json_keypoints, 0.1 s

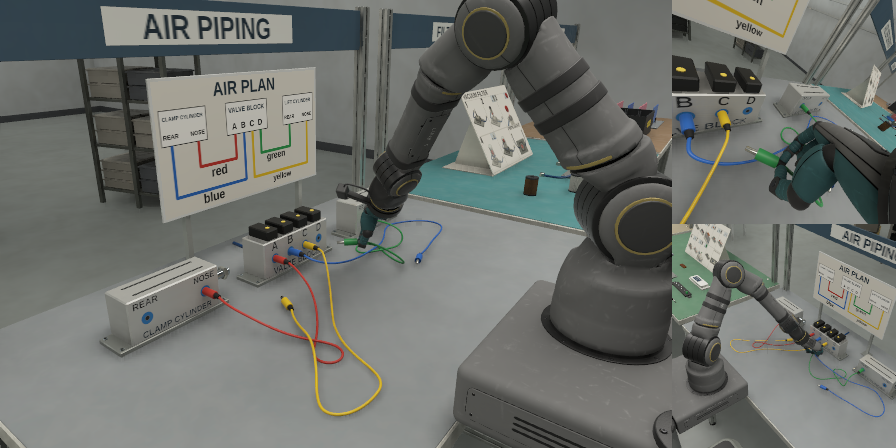R 511 -104 63, 24 15 -96, 50 -87 -1, 0, tips 14 30 90, 16 45 92, 5 38 53. Base. Camera -11 650 450, 57 -74 -35, -79 -61 1
{"arm": {"points": [482.6, -121.9, 177.7, 506.4, -95.0, 62.8, 516.3, -112.3, 62.6], "thumb": [13.6, 30.1, 90.0], "index": [15.6, 45.1, 92.0], "middle": [5.4, 38.1, 52.8]}, "base": [0.0, 0.0, 0.000]}

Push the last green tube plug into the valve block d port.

{"arm": {"points": [503.5, -120.3, 174.5, 534.9, -102.7, 59.5, 539.1, -122.7, 59.5], "thumb": [15.3, 39.4, 85.3], "index": [17.9, 35.2, 86.2], "middle": [5.4, 38.2, 52.9]}}
